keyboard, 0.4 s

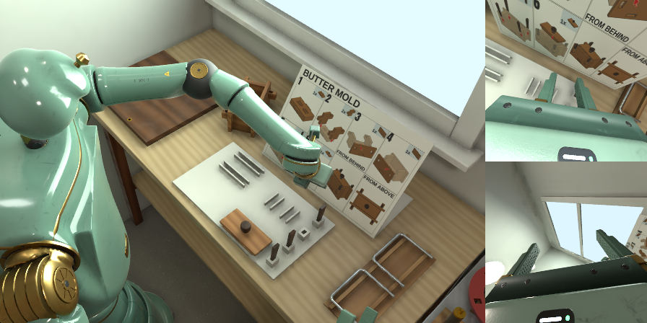R 182 696 285, 43 -61 67, 51 77 38, 110. L 188 943 757, 26 88 40, 84 0 -54, 36. Base. Camera 1079, 1 76 65, 100 -1 0

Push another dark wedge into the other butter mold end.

L> d28 f5 s41 i1 e12
